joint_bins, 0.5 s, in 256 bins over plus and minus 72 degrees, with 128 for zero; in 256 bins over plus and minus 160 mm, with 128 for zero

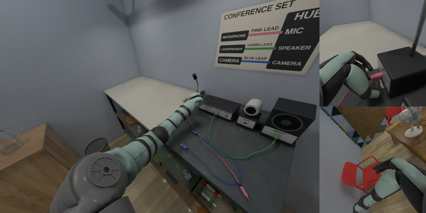R joints 143 18 25 144 -72 -126 44, 150 -401 454, 91 -30 -29, -39 -83 -39, 81, tips 13 -10 103, 18 89 104, 3 90 105. L joints 57 32 -3 59 14 -90 138, 717 460 38, 62 6 -78, 9 -100 -1, 15, tips 14 -20 90, 14 -59 92, 5 -36 60. Torso joints 185. Base. Head 49 27. Camera 161 70 501, 48 67 -56, 74 -65 -15

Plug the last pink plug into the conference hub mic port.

128 128 128 128 128 128 128 255 128 128 128 128 128 128 128 128 128 97 140 134 190 166 126 96 43 128 128 128 128 129 128 128 128 128 128 128 128 128 128 128
